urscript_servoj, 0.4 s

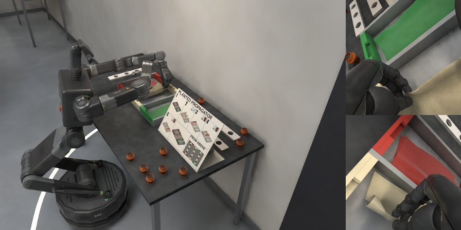R joints 108 -2 -94 68 108 -69 -35, 504 127 78, 13 -26 -96, -17 94 -28, 0, tips 15 33 125, 24 45 124, 5 47 125, -10 43 56, -22 42 51. L joints 92 20 -61 47 88 -89 -54, 652 151 78, -3 17 -99, -19 97 17, 0, tips 17 -46 124, 24 -62 125, 6 -55 125, -10 -43 56, -22 -42 51. Torso joints 181. Base. Camera 23 -1590 1157, 30 75 -59, 93 -37 1
servoj([1.8886, -0.0285, -1.6492, 1.1817, 1.8778, -1.2101, -0.6061]) # right
rq_move(255) # right
set_thumb([0.015, 0.033, 0.125]) # right
set_index([0.024, 0.045, 0.124]) # right
set_middle([0.005, 0.047, 0.125]) # right
set_ring([-0.010, 0.043, 0.056]) # right
set_little([-0.022, 0.042, 0.051]) # right
servoj([1.6142, 0.3444, -1.0592, 0.8220, 1.5425, -1.5479, -0.9362]) # left
rq_move(255) # left
set_thumb([0.017, -0.046, 0.124]) # left
set_index([0.024, -0.062, 0.125]) # left
set_middle([0.006, -0.055, 0.125]) # left
set_ring([-0.010, -0.043, 0.056]) # left
set_little([-0.022, -0.042, 0.051]) # left
set_torso([0.181])
set_base([0.000, 0.000, 0.0000])

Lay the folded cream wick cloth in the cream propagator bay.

servoj([1.8805, 0.0141, -1.6725, 1.2336, 1.8439, -1.2050, -0.5946]) # right
set_thumb([0.016, 0.047, 0.120]) # right
set_index([0.022, 0.041, 0.123]) # right
set_middle([0.005, 0.041, 0.122]) # right
set_little([-0.021, 0.042, 0.051]) # right
servoj([1.6099, 0.2842, -1.0778, 0.7762, 1.5126, -1.5247, -0.9304]) # left
set_thumb([0.016, -0.056, 0.120]) # left
set_index([0.023, -0.058, 0.124]) # left
set_middle([0.005, -0.049, 0.123]) # left
set_base([0.000, 0.000, -0.0002])
